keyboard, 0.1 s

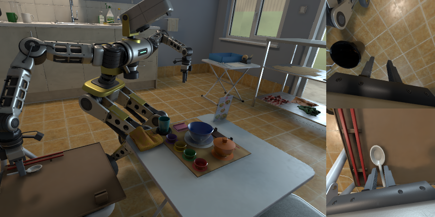R -517 549 584, 0 100 0, 65 0 -76, 20. L 180 414 1438, 0 100 0, 36 0 93, 36. Base. Camera 1012, 2 41 91, 100 -4 0

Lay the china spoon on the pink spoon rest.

-
